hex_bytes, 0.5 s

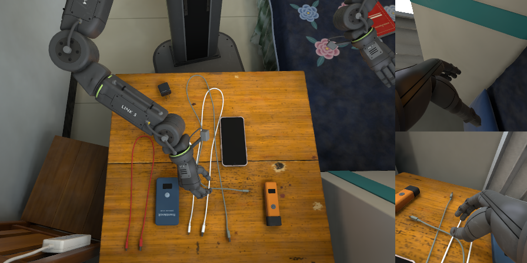R 26 832 139, 53 84 -9, -7 -6 -100, 21, tips 13 22 105, 20 56 105, 5 56 105, -9 34 55, -18 33 50. L 547 776 466, 67 74 -4, -21 24 95, 81, tips 12 10 103, 18 -89 104, 4 -90 105, -11 -90 102, -23 -87 86. Base. Camera 1551, 0 94 34, 100 0 0

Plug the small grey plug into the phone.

A7084CA438BD3A976DBCC8008008008008008008008008008008008008008008007FE800805800800800000800800800800800800800800800800800800800800800800800800
